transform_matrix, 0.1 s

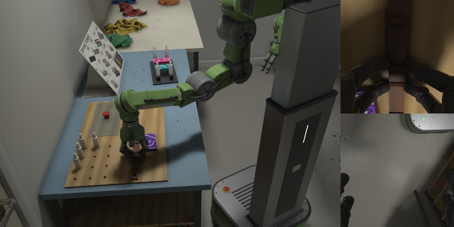R 337 -310 23, 0 0 -100, 0 100 0, 126, tips 18 -74 147, 18 74 147, -18 74 147, -18 -74 147. L 75 659 22, 0 0 -100, 42 91 0, 19, tips 18 17 146, 18 -18 146, -18 -18 146, -18 17 146. Base. Camera -830 936 887, 73 -35 -58, -47 -88 -5
right matrix: -1.000 0.000 -0.001 0.337 0.000 1.000 0.000 -0.310 0.001 0.000 -1.000 0.023; gripper: 0.126; thumb: 0.018 -0.074 0.147; index: 0.018 0.074 0.147; middle: -0.018 0.074 0.147; ring: -0.018 -0.074 0.147
left matrix: -0.907 0.422 0.002 0.075 0.422 0.907 0.001 0.659 -0.001 0.001 -1.000 0.022; gripper: 0.019; thumb: 0.018 0.017 0.146; index: 0.018 -0.018 0.146; middle: -0.018 -0.018 0.146; ring: -0.018 0.017 0.146
base: 0.000 0.000 0.000

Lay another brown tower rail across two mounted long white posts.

right matrix: -1.000 0.000 -0.001 0.337 0.000 1.000 0.001 -0.310 0.001 0.001 -1.000 0.023
left matrix: -0.906 0.422 0.002 0.084 0.422 0.906 0.002 0.656 -0.001 0.002 -1.000 0.042; gripper: 0.004; thumb: 0.018 0.010 0.143; index: 0.018 -0.007 0.142; middle: -0.018 -0.007 0.141; ring: -0.018 0.007 0.142
